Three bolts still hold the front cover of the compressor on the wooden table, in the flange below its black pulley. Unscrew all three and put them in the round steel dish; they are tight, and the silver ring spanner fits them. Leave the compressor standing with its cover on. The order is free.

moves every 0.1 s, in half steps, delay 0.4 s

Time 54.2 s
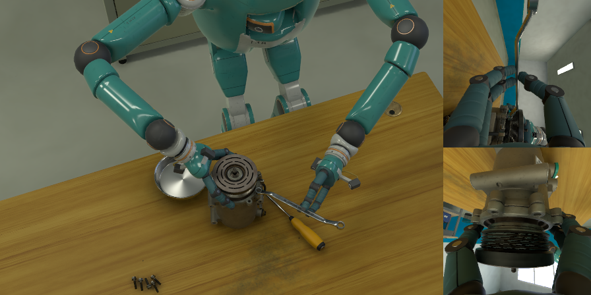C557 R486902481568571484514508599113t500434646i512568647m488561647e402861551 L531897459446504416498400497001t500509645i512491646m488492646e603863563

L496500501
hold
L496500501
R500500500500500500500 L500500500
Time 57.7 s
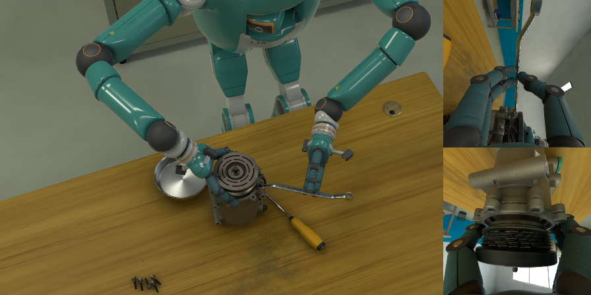C557 R487902482569571487509509599109t500437647i512564648m488563647e403861550 L535896471475503403498400497000t500509645i512492646m488492646e602853563

Rt500530500i500483503m500460501 L496506525500480500500
Lt500479486i500516491m500517491
hold
hold
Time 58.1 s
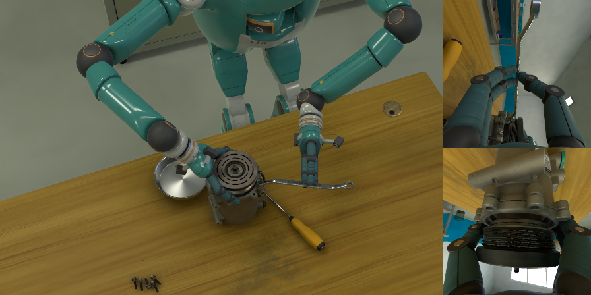C557 R487902482569571489507509599108t500440648i512566648m488564646e403862549 L535896477495503400499400497000t500509645i512493646m488492646e596853561

L497500499
hold
R499500498500500500500i500485503m500460501
hold
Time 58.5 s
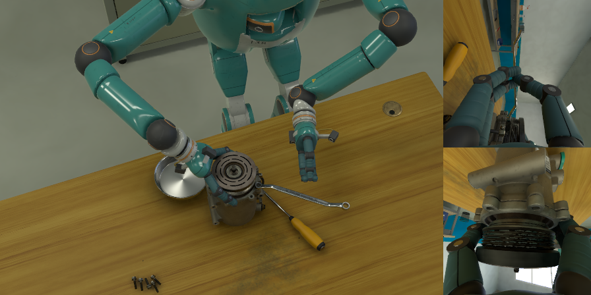C557 R486902482569571485512509599108t500439647i512565648m488564647e402861550 L535897480501504400499400496000t500500641i512498643m488498643e593854560

Lt500481487i500515492m500515492
Lt500482487
hold
Li500514492m500514492
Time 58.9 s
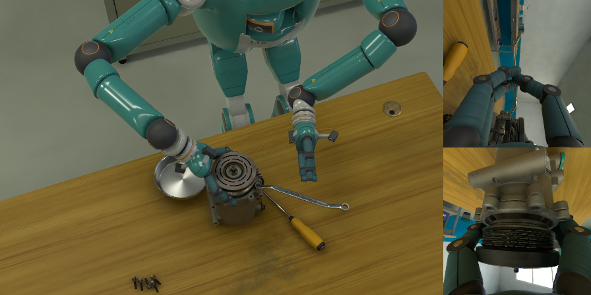C557 R486902482569571485513509599108t500439647i512565648m488564647e402861550 L535897480501504400499400496000t500500641i512498643m488499643e593854560

L506502493500506500500t500488490i500509494m500509494
L514504486500516500500t500504498i500495500m500495500
L524504478501526502500t500519503i500482503m500482503
L528504472501532502500t500522504i500480504m500479504
L532504471501534502500i500484504m500484504
Ri500486503m500459501 L528506472500534500500t500509503
L519506472502526499500t500502501i500498500
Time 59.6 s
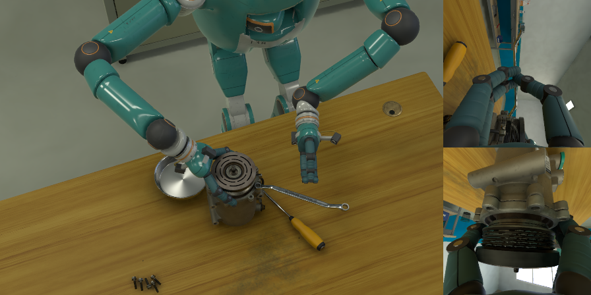C557 R486902482569571484513509599108t500439647i512565648m488564647e402861550 L536897478496503400499400497000t500502640i512497643m488498643e596854561

L509504471502516499500e508504504
L498500471500508500500t500499500m500501499
L489500470i500501500
L489500470
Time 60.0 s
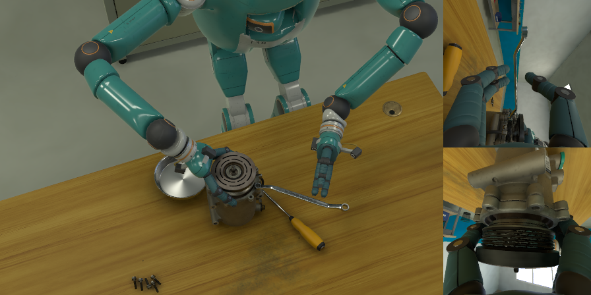C557 R486902482569571484513509599108t500439647i512565648m488563647e402861550 L542898472472504404499400497027t500523644i512479647m488479647e608854565

L487502471t500499500
L490502472i500501500
L488500474
Ri500487503m500458501 L493498481
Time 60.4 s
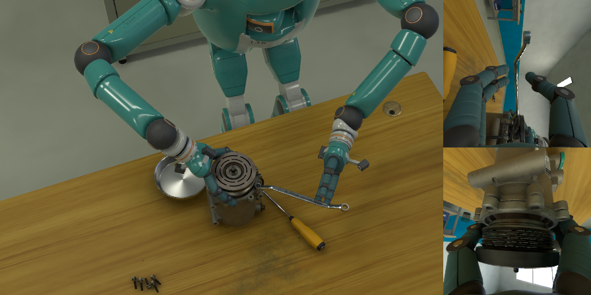C557 R486902482569571484513509599108t500439647i512565648m488563647e402861550 L542898466464504407498400496026t500522645i512479647m488479647e607856565

hold
hold
L500498500i500502500m500501500
Lt500496501i500505500m500505500
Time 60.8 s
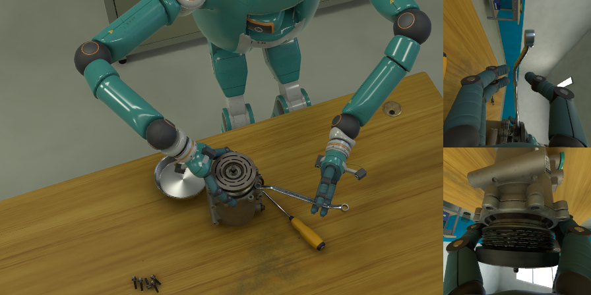C557 R486902482569571484513509599108t500439647i512565648m488563647e402861550 L539899460464504407498400496025t500522645i512480647m488480646e603858563

Ri500488502 L500496500
L500496500t500496500i500505500m500505500
Lt500495500i500505500m500505500
R500502500 Lt500495500i500505500m500505500
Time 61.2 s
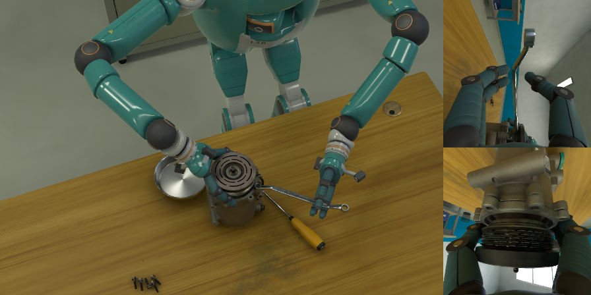C557 R486902482569571485513509599108t500438647i512565649m488563647e402861550 L539899459464504407498400496025t500522645i512480647m488480646e602859562

Lt500495500i500505500m500505500
R500506500 Lt500495500i500505500m500505500
L501500504t500495500i500505500m500505500
R500508500 L502500506t500495500i500505500m500505500
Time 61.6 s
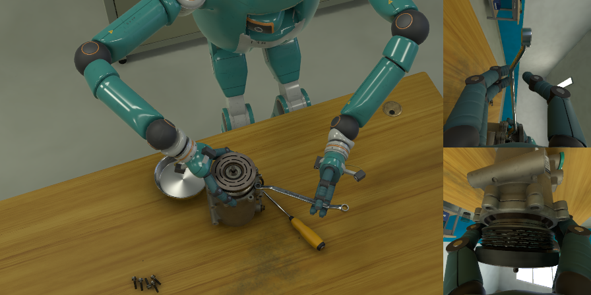C557 R486902482569571485513509599108t500438647i512564648m488563647e402861550 L539898459464504407498400496014t500517645i512486647m488485647e602858562

L503500503t500495500i500505500m500505500
Lt500497499i500503499m500502499
Rt500531501i500490502 Lt500489494i500509495m500508496
L500500500t500480487i500516490m500515491
